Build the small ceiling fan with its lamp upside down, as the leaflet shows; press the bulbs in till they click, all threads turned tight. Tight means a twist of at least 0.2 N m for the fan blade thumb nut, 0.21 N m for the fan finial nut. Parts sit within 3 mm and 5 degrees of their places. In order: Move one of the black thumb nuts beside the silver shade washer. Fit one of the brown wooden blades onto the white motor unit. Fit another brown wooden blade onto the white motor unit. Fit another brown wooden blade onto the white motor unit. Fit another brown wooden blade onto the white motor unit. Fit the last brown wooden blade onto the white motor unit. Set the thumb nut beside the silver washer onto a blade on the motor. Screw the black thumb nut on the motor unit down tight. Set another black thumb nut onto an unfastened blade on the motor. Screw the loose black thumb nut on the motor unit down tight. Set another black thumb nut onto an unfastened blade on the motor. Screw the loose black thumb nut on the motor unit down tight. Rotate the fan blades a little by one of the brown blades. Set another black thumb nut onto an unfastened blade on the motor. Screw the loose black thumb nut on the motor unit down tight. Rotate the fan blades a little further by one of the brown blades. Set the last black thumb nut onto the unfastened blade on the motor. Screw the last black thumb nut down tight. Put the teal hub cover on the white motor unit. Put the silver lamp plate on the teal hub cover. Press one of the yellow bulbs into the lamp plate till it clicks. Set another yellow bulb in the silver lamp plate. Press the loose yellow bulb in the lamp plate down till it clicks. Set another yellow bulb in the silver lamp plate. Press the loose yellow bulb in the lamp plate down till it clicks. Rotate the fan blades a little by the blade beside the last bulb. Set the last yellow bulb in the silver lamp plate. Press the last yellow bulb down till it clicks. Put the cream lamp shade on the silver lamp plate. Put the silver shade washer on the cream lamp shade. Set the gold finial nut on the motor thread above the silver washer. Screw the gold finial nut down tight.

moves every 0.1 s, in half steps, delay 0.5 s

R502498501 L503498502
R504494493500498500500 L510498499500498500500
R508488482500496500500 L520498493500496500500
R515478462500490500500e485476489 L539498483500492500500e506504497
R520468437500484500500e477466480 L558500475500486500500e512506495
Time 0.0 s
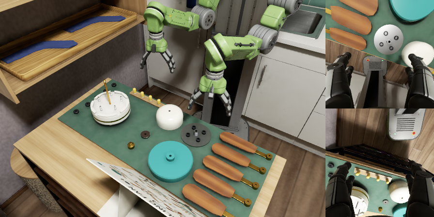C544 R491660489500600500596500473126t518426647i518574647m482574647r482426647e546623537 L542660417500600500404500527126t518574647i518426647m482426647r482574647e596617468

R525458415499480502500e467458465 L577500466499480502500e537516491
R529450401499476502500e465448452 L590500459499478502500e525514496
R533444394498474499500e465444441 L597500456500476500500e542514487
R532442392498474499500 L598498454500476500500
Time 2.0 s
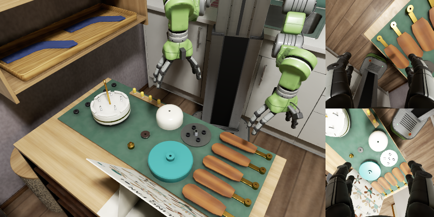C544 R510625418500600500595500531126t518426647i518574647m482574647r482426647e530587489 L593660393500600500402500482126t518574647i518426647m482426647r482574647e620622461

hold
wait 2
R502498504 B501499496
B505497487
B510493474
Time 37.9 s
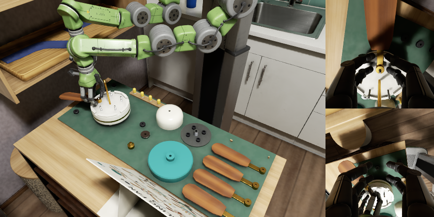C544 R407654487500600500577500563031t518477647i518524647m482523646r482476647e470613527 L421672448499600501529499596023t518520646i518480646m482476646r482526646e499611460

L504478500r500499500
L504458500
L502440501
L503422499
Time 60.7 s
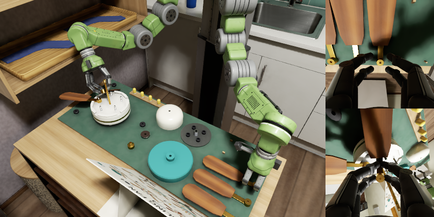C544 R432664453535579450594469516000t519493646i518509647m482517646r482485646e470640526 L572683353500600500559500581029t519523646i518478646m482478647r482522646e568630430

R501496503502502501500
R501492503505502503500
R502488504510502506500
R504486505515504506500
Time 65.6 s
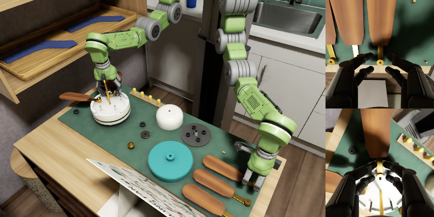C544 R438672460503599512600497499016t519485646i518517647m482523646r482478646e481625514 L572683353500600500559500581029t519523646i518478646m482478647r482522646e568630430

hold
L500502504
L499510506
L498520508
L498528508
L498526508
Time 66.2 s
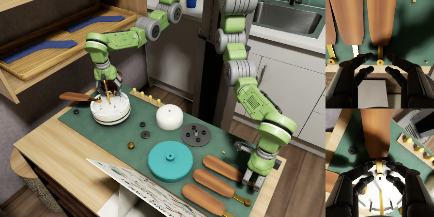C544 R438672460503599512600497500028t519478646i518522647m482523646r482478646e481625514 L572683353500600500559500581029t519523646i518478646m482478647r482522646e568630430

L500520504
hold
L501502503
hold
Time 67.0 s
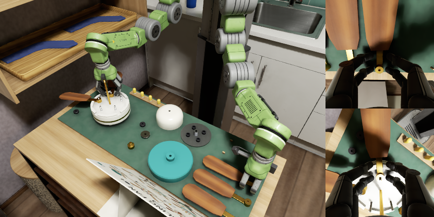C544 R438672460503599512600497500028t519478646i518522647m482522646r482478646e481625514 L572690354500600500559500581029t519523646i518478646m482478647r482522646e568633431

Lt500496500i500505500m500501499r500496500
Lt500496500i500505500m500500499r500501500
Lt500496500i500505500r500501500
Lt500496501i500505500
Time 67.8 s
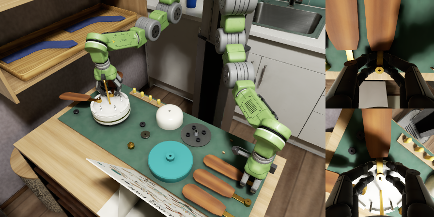C544 R438672460503599512600497500028t519478646i518522647m482522646r482478646e481625514 L571690354500600500559500581011t519514646i518487647m482482647r482518647e568633432

Lt500494498i500510496m500512496r500488496
L501498503i500511496m500513496r500487496
Lt500494498i500512495m500514495r500485495
Lt500493497i500514494m500515494r500484494
Lt500492496i500515493m500516493r500483493
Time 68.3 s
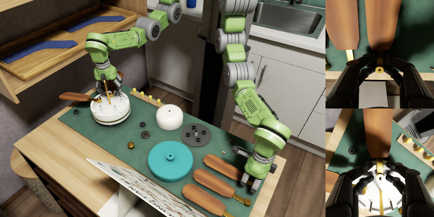C544 R438672460503599512600497500028t519478646i518522647m482522646r482478646e481625514 L571690354500600500559500581003t519511646i518491646m482483646r482517646e568633431

Rt500499500m500501500r500499500 Lt500491496i500516492m500517493r500482493
R501494503t500498500i500501500m500502500 L501496503t500490495i500517491m500519492r500480492
R501484503 L501490503t500489495i500518491m500520492r500479492
R500470504m500501500 L501478503t500488494i500520490m500521491r500478491
R498458508 L501466503
R486450517497500501500 L494460506499506502500
R471448530 L483458513499516502500
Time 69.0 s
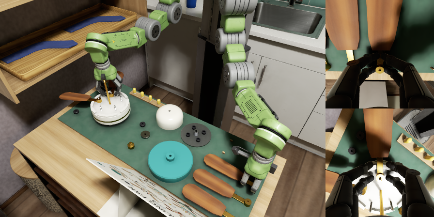C544 R438672460503599512600497500028t519478646i518522647m482522646r482478646e481625514 L571690354500600500559500581001t519509645i518492646m482484646r482517646e568633431

R454456545495500501500 L465460521500534500500
R437468558493500500500 L443466532501554498500
R426478568490500501500 L422474543501572498500
R421484574492500502500 L406480552502588501500
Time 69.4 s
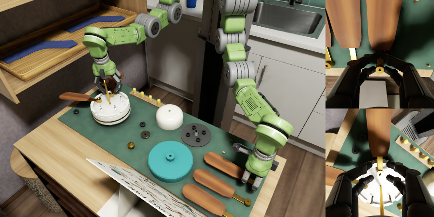C544 R437665461503599512600498500031t519476646i518523647m482524646r482477647e481621514 L571686354500600500559500581001t519509645i518492646m482484646r482517646e568632431

R425486570492500502500 L399484555502596501500
R435486562492500502500 L397486556502598501500
R452490548 L397486556502600501500e474496529
R468492532496500502500 L397486556502600501500e475500523
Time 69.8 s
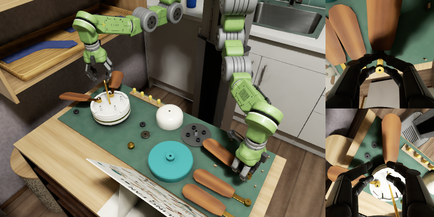C544 R426657471502600507600498500031t519476646i518523647m482524646r482477647e477616519 L562678359500600499581500559001t519509645i518492646m482484646r482517646e565629435

R483496518 L395486555502600501500e474502517
L395488555502600501500e472498512
L397486556502598501500e470498508
L397484556502598501500t500487494i500521489e468492504
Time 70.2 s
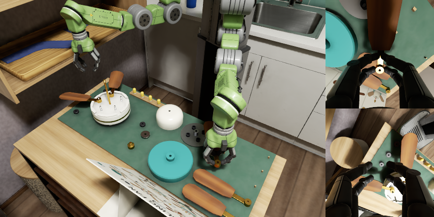C544 R410654485501600500600499500031t519476646i518523647m482524646r482477647e471615525 L540675371500600500600499491001t519509645i518492646m482484646r482517646e560627444

L397484556502600501500e462492501
L397484556500600500500
L397486556500600500500
L397486556502600501500
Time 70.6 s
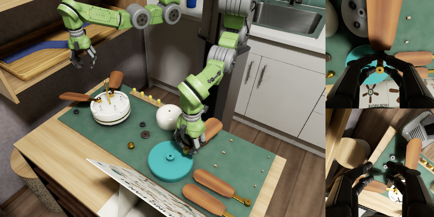C544 R407654488500600499600500500031t519476646i518523647m482524646r482477647e469615527 L517672383501600500567499426001t519509645i518492646m482484646r482517646e554627448

L397486556502600501500
L397484556499598502500
L397484556499598502500
L398484554499598502500
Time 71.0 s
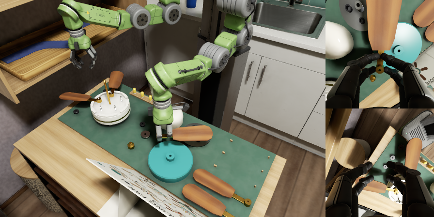C544 R407654488500600499600500500031t519476646i518523647m482524646r482477647e469615527 L494669395502600499499499400001t519509646i518492646m482484646r482517646e546625449

L398484554499600502500
L398484554499600502500
L398486554501598503500
L399486553501596503500
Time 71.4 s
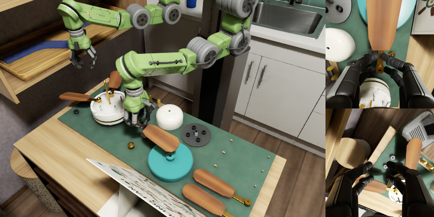C544 R407654488500600499600500500031t519476646i518523647m482524646r482477647e469615527 L471666407501600499431500427001t519509646i518492646m482484646r482517646e535619450

Re502474501 L411490546499586502500e428488505
L428496537499570502500e440496505
L451502525500548504500e461496503
Re497500498 L472504512500528504500e477502500
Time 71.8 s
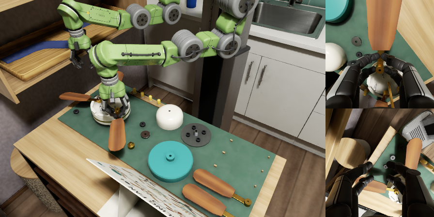C544 R407654488500600499600500500031t519476646i518523647m482524646r482477647e469615527 L449664419501600498400501493001t519509646i518492646m482484646r482517646e521612450

L489502503501514503500
hold
hold
L503500499499500502500
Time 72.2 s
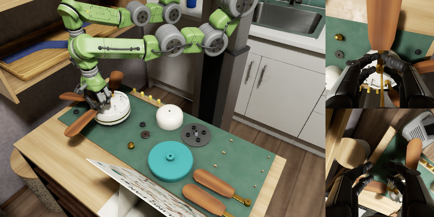C544 R407654488500600499600500500031t519476646i518523647m482524646r482477647e470612527 L431663428500600498413501550001t519509646i518492646m482484646r482517646e506607452

L503498499
hold
hold
hold
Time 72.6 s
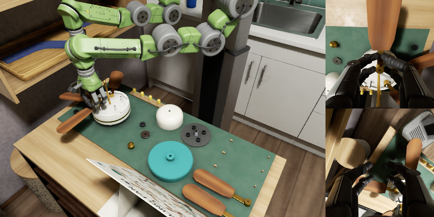C544 R407654488500600499600500500031t519476646i518523647m482524646r482477647e470612528 L428663429499600499419500558001t519509646i518492646m482484646r482517646e503607452

R505496499 L505498499t500487493i500522488m500520492
hold
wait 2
L504502500500496500500
L505508499500492500500
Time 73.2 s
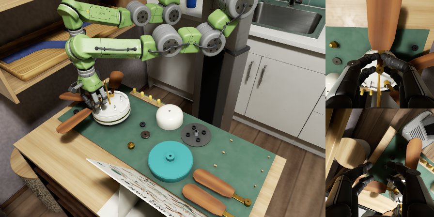C544 R407654488500600499600500500031t519476646i518523647m482524646r482477647e470612528 L428663429498600498419500558001t519509646i518492646m482484646r482517646e503608452

L505510499500492500500
L504510498
L503510499500498500500
L504508500
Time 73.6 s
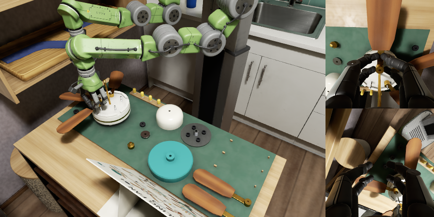C544 R407654487500600499600500500031t519476646i518523647m482524646r482477647e470612527 L428663429498600499418500558001t519509645i518492646m482484646r482517646e503608452

hold
hold
hold
L503504499
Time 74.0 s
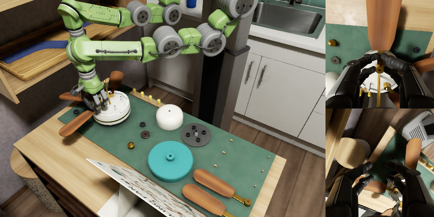C544 R407654487500600499600500500031t519476646i518523647m482524646r482477647e470612527 L428666429499600499416500554001t519509645i518492646m482484646r482517646e503609452

L503510499
L503516499
L504520500
L504518500
L503512499t500490495i500517491m500515495r500483494
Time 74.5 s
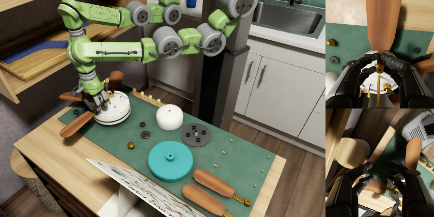C544 R407654488500600499600500500031t519476646i518523647m482524646r482477647e470612527 L428667429499600499416500554001t519509645i518492646m482485646r482517646e503610452

L504508500t500497498i500506497m500505498r500494498
Lt500501500i500499500m500499500r500501500
L503508499t500501500i500498500r500501500
Lt500502500i500497501m500498500r500501500
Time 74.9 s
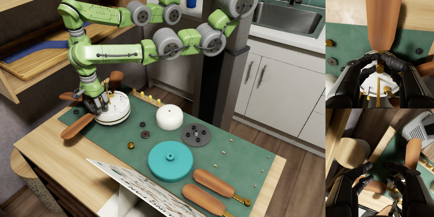C544 R407654488500600499600500500031t519476646i518523647m482524646r482477647e470612527 L428670429499600499416500554001t519509645i518492646m482485646r482517646e503611452

Lt500503500i500496501m500497500r500501499
Lt500508500i500490501m500494500r500505499
Lt500512501i500483502m500493500r500507500
Lt500513502m500496500r500505500
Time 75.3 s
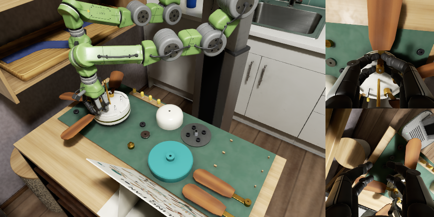C544 R407653488500600499600500500031t519476646i518523647m482524646r482477647e470612527 L428671429499600498416500554001t519510646i518493645m482484646r482519647e503612452

Lt500505501i500493500m500499500r500501500
Li500499500m500501500r500498500
Lr500497500
Lt500499500i500501500r500497500
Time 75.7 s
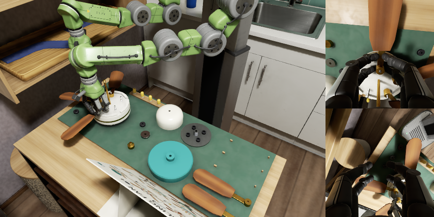C544 R407654488500600499600500500031t519476646i518523647m482524646r482477647e470612527 L428672429499600498416500554006t519512645i518489645m482481646r482521646e503612452

hold
hold
L503490499
L504478500
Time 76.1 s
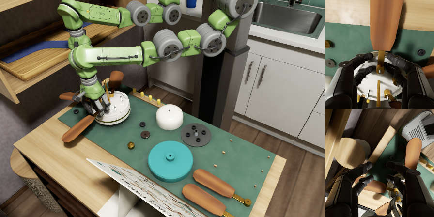C544 R407654487500600499600500500031t519476646i518523647m482524646r482477647e470612527 L428672429499600499416500554030t519523646i518477646m482477646r482525646e503612452

L504458500
L503440502
L503420499
L505412499501496498500
L516418488500486500500
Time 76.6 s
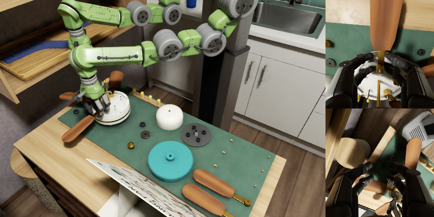C544 R407654487500600499600500500031t519476646i518523647m482524646r482477647e470612527 L428672429499600499416500554028t519522646i518478647m482478646r482522646e503612452

Re497498498 L529436477500472500500e507478488
L547464458501450498500
L562488441501432498500
L576508428500418500500
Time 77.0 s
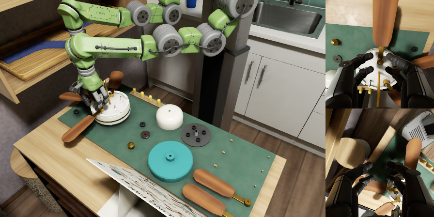C544 R407654487500600499600500500031t519476646i518523647m482524646r482477647e470612527 L428660429499600498416500554028t519522646i518478647m482478646r482522646e503606452

L586520422500408500500
L591526421501404498500
L590528423501402498500
L592528424501402498500e547526474
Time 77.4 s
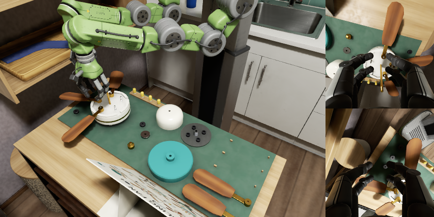C544 R407654488500600499600500500031t519476646i518523647m482524646r482477647e470611527 L432646425499600498408499540028t519522646i518478647m482478646r482522646e506601450

L591528425501402498500e550518478
L592526428500402500500e547516478
L595526430498402499500
L597526431499404497500
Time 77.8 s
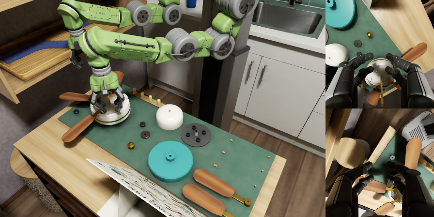C544 R407654487500600499600500500031t519476646i518523647m482524646r482477647e470612527 L451649407500600499405499470028t519522646i518478647m482478646r482522646e516609444

L596526433501404498500e539524476
Re497498498 L598526434500402500500e539522476
L599526437498402499500
L599526439498402499500
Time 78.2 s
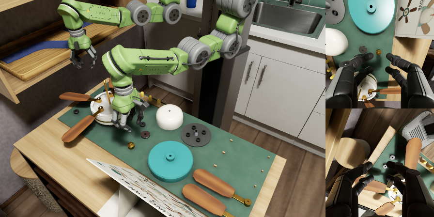C544 R407654487500600499600500500031t519476646i518523647m482524646r482477647e470611527 L470656391500600500450500414028t519522646i518478647m482478646r482522646e527614439

L601524440500402500500
L602526443500402500500
L601526445498402499500
L602524446498404499500
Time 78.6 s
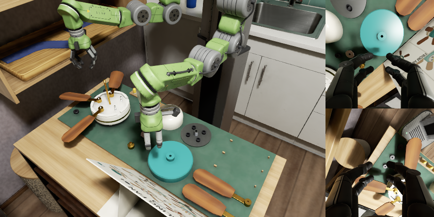C544 R407654487500600499600500500031t519476646i518523647m482524646r482477647e470611527 L488661378500600500511500401028t519522646i518478647m482478646r482522646e537620434

L604524447498404499500
L605524449498402499500
L606524452498404499500
Re497498498 L605524454498406499500e538508469
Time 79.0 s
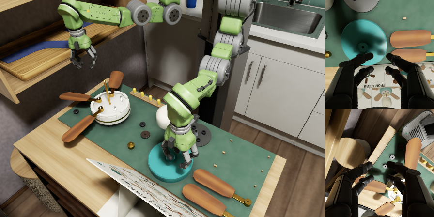C544 R407653487500600499600500500031t519476646i518523647m482524646r482477647e470611528 L512667363500600501581501441028t519522646i518478647m482478646r482522646e545627429

L600526458498410499500
L583526467498424499500
L565524475498440499500
L541518484498462499500
